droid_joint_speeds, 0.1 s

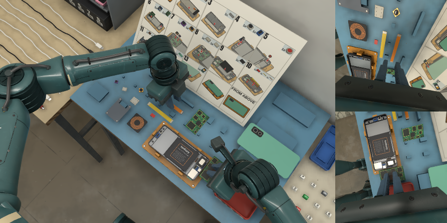R joints 68 22 -81 95 -104 73 -19, 441 25 55, 1 35 -94, 100 0 1, 11. L joints 72 45 -79 81 89 -80 124, 526 227 57, -2 -23 -97, 100 0 -2, 20. Torso joints 376. Base. Camera 260 39 861, 27 21 -94, 63 -78 1

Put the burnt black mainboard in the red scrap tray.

[-0.06, 0.52, 0.08, 0.22, 0.13, -0.02, -0.31, 0.92, 0.09, -0.51, -0.16, -0.10, -0.24, -0.03, 0.46, 0.72, 0.001, 0.000, 0.000, 0.00]
